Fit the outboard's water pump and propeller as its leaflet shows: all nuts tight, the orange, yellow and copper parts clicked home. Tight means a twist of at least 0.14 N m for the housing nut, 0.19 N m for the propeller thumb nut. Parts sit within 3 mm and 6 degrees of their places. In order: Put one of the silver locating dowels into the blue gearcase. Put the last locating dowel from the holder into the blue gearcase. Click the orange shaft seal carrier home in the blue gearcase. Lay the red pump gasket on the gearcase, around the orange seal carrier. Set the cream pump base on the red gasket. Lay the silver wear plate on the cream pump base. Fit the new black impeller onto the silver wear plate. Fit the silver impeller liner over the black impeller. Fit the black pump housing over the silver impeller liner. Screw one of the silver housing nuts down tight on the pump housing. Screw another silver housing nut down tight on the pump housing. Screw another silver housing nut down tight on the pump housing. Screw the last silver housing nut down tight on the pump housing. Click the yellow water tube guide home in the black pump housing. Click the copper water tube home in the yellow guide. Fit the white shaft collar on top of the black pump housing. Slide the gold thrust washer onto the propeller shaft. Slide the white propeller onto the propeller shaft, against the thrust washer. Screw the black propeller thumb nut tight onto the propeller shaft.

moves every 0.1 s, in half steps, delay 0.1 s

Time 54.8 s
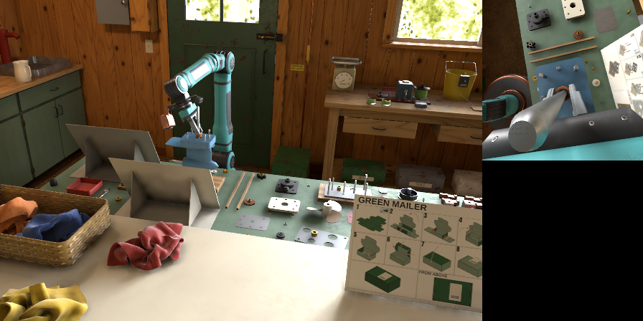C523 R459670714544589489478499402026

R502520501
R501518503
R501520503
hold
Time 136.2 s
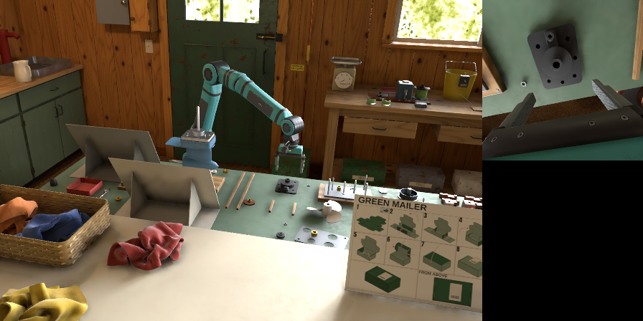C523 R566719722500600500402500522110

R499506502
R499518502
R499538502
R502552501
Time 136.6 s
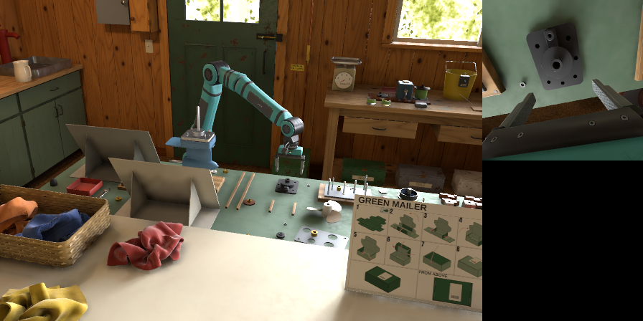C523 R566723722500600500402500522110

R502556501
R501550503
R499536502
R499526502
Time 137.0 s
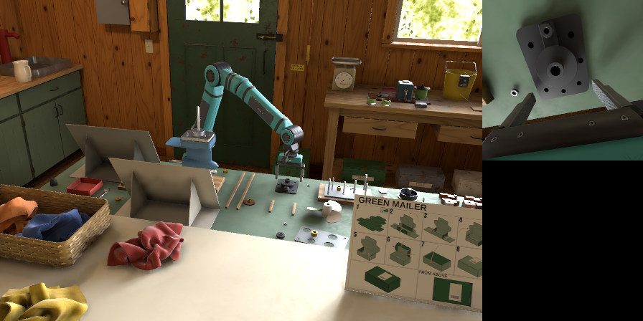C523 R567733722500600500402500522110

hold
R499504502
hold
R499498502500498500483
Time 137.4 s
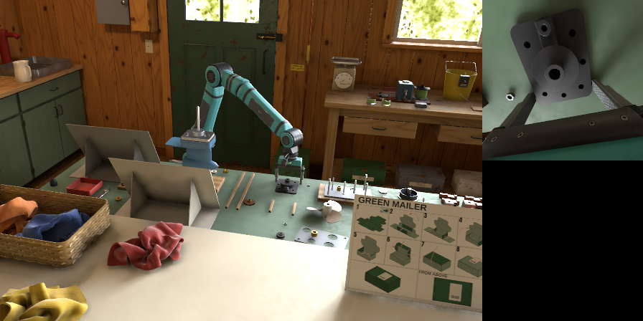C523 R567735722500600500402500522110

hold
hold
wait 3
R497486501
R497474501500502500500
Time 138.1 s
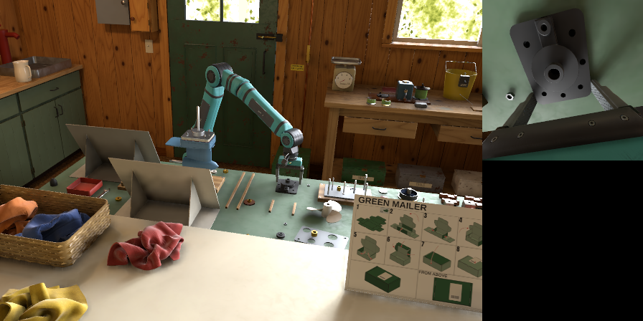C523 R567735722500600500402500521102

R495454502
R488438501497506501500
R473418497496516500500
R457406494493528501500
